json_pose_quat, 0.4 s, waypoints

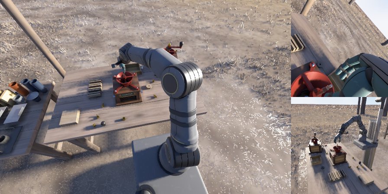R 594 177 1054, 7 4 -100, 97 25 8, 41, tips 13 12 105, 18 66 105, 3 66 106. Base. Head -11 54. Camera 11 145 1525, 57 -12 -81, -20 -98 0
{"arm": {"position": [0.594, 0.177, 1.054], "rotation": [0.017, 0.612, 0.789, 0.037], "gripper": 0.041, "thumb": [0.013, 0.012, 0.105], "index": [0.018, 0.066, 0.105], "middle": [0.003, 0.066, 0.106]}, "base": [0.000, 0.000, 0.000], "head": [-0.200, 0.948]}

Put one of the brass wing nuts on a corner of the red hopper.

{"arm": {"position": [0.576, 0.204, 1.059], "rotation": [0.015, 0.559, 0.828, 0.037], "gripper": 0.028, "thumb": [0.013, 0.016, 0.104], "index": [0.018, 0.062, 0.105], "middle": [0.003, 0.060, 0.105]}, "head": [-0.200, 0.945]}
